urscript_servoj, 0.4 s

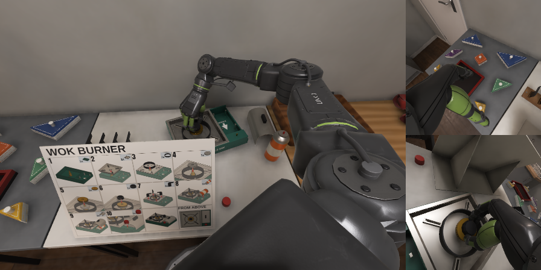R joints 75 51 -87 66 123 -81 -100, 487 -300 93, 0 1 -100, -31 95 1, 32, tips 15 23 125, 24 71 126, 6 70 126, -10 41 65, -21 39 59. L joints 74 41 -35 72 55 -98 52, 615 330 321, -4 -41 -91, -84 -48 25, 96, tips 15 12 123, 21 -106 124, 4 -106 125, -13 -107 122, -28 -104 102. Torso joints 472. Base. Head -36 51. Camera 86 -45 615, 51 -37 -78, -59 -81 0
servoj([1.3030, 0.8879, -1.5228, 1.1484, 2.1411, -1.4214, -1.7424]) # right
rq_move(170) # right
set_thumb([0.015, 0.023, 0.125]) # right
set_index([0.024, 0.071, 0.126]) # right
set_middle([0.006, 0.070, 0.126]) # right
set_ring([-0.010, 0.041, 0.065]) # right
set_little([-0.021, 0.039, 0.059]) # right
servoj([1.2950, 0.7141, -0.6131, 1.2558, 0.9546, -1.7026, 0.9039]) # left
rq_move(0) # left
set_thumb([0.015, 0.012, 0.123]) # left
set_index([0.021, -0.106, 0.124]) # left
set_middle([0.004, -0.106, 0.125]) # left
set_ring([-0.013, -0.107, 0.122]) # left
set_little([-0.028, -0.104, 0.102]) # left
set_torso([0.472])
set_base([0.000, 0.000, 0.0000])
set_head([-0.6271, 0.8876])

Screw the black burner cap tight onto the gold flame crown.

servoj([1.3041, 0.8832, -1.5227, 1.1424, 2.1398, -1.4289, -1.7487]) # right
rq_move(216) # right
set_thumb([0.017, 0.045, 0.119]) # right
set_index([0.023, 0.058, 0.122]) # right
set_middle([0.006, 0.058, 0.121]) # right
set_ring([-0.010, 0.041, 0.061]) # right
set_little([-0.020, 0.040, 0.055]) # right
servoj([1.2944, 0.7151, -0.6126, 1.2577, 0.9551, -1.7031, 0.9047]) # left
set_base([0.000, 0.000, -0.0004])
